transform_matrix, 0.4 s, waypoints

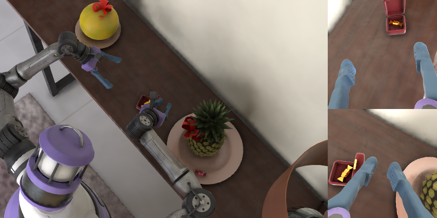R 561 83 993, 76 23 -61, 29 -96 0, 20. L 503 307 991, 44 -65 -62, -83 -56 0, 100. Camera 9 -410 2609, 31 27 -91, 75 -66 6
right matrix: 0.583 0.290 0.759 0.561 0.176 -0.957 0.230 0.083 0.793 0.000 -0.609 0.993; gripper: 0.020
left matrix: 0.348 -0.828 0.440 0.503 -0.515 -0.561 -0.649 0.307 0.784 -0.001 -0.621 0.991; gripper: 0.100

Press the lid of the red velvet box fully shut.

right matrix: 0.572 0.315 0.758 0.556 0.188 -0.949 0.252 0.090 0.799 -0.002 -0.602 0.974
left matrix: 0.348 -0.828 0.440 0.503 -0.515 -0.561 -0.648 0.307 0.783 -0.001 -0.622 0.990
